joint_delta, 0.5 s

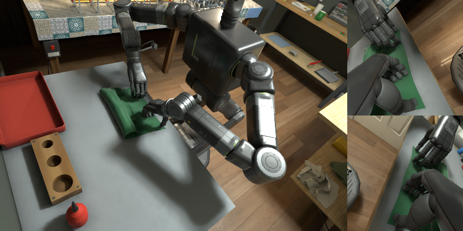R joints 69 55 -72 131 82 -60 -13, 333 -93 16, 0 0 -100, 10 99 0, 52, tips 15 14 124, 21 80 125, 4 80 125, -13 81 121, -28 83 109. L joints 74 53 -77 128 84 -58 -15, 344 85 15, 0 0 -100, -7 100 0, 52, tips 15 -14 124, 21 -80 125, 4 -80 125, -12 -81 122, -27 -83 109. Torso joints 203. Base. Camera 729 494 672, -52 -44 -73, -80 55 24

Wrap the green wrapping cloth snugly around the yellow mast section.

R495501498498495504496501t500500500i500500500m500500500r500501500l500500500 L496499498499495503499501t500500500i500499501m500500500r500500500l500500500 B500500500
